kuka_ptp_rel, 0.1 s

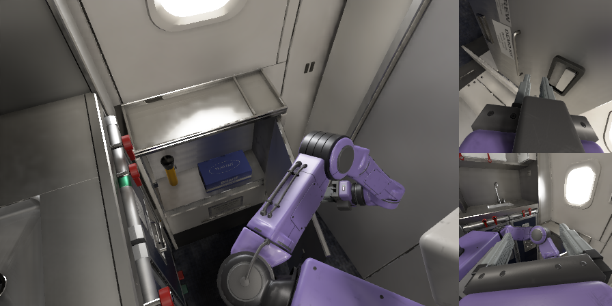R joints 154 53 55 113 45 -60 108, 365 -22 731, -18 98 -7, 97 19 15, 94. L joints 108 -8 35 82 72 121 46, 447 163 244, -13 84 -52, -25 48 84, 23. Torso joints 564. Camera -65 223 1131, 52 23 -83, 41 -91 0

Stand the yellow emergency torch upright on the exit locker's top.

L: PTP_REL {A1 4.99, A2 2.65, A3 1.31, A4 4.34, A5 -0.94, A6 -1.78, A7 -2.04}
L: GRIP(27.9)
